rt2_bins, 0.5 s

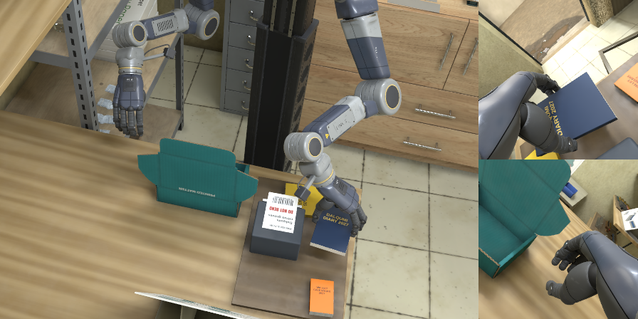R 451 -171 992, 14 13 -98, 87 46 18, 25, tips 15 27 124, 21 67 125, 4 67 125, -12 67 121, -28 69 109. L 464 390 953, 4 1 -100, 15 -99 0, 79, tips 15 0 124, 24 -94 125, 7 -94 125, -10 -42 56, -22 -41 51. Base. Camera 1413 524 2174, -62 -26 -74, -45 89 6

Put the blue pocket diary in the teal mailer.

0 128 128 128 128 128 128 187 128 128 128 128 128 128 128 128 128 128 128 128 128 128 128 75 71 133 127 131 54 84 129 128 128 128 128 128 128 128 128 128 127 127 128 128 128 128 128 128
